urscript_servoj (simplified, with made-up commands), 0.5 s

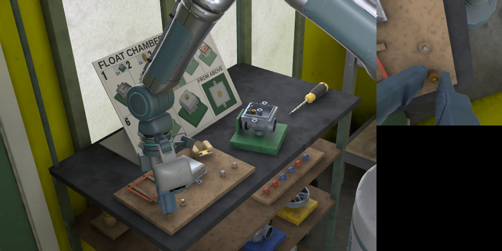R joints -10 47 101 15 42 -52, 539 131 44, -18 14 -97, -74 63 23, 20. Torso joints 262. Base. Camera 19 759 745, 50 -69 -52, -83 -55 -7
servoj([-0.1700, 0.8277, 1.7556, 0.2628, 0.7279, -0.9047])
rq_move(199)
set_torso([0.262])
set_base([0.000, 0.000, 0.0000])

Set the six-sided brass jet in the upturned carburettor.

servoj([-0.1729, 0.8507, 1.7573, 0.2713, 0.7015, -0.9134])
